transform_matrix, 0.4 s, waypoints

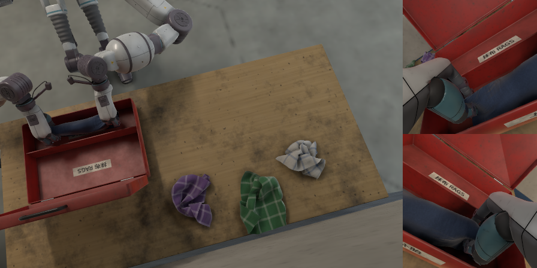R 731 -125 850, 0 -1 -100, 100 -8 0, 2, tips 22 46 149, 29 70 153, 7 66 150. L 743 122 850, 1 0 -100, -100 -2 -1, 0, tips 23 -45 154, 31 -65 155, 8 -63 155. Base. Camera 1279 382 2020, -29 6 -96, 31 95 -4
right matrix: 0.075 0.997 -0.004 0.731 0.997 -0.075 -0.007 -0.125 -0.007 -0.003 -1.000 0.850; gripper: 0.002; thumb: 0.022 0.046 0.149; index: 0.029 0.070 0.153; middle: 0.007 0.066 0.150
left matrix: 0.019 -1.000 0.014 0.743 -1.000 -0.019 -0.005 0.122 0.005 -0.013 -1.000 0.850; gripper: 0.000; thumb: 0.023 -0.045 0.154; index: 0.031 -0.065 0.155; middle: 0.008 -0.063 0.155
base: 0.000 0.000 0.000

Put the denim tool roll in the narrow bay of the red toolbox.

right matrix: 0.061 0.998 -0.004 0.731 0.998 -0.061 -0.006 -0.125 -0.006 -0.003 -1.000 0.850; gripper: 0.000; thumb: 0.024 0.066 0.142; index: 0.029 0.051 0.146; middle: 0.007 0.059 0.149
left matrix: 0.019 -1.000 0.014 0.742 -1.000 -0.019 -0.005 0.122 0.005 -0.013 -1.000 0.848; thumb: 0.026 -0.080 0.139; index: 0.029 -0.044 0.145; middle: 0.007 -0.050 0.148
base: 0.000 0.001 0.000
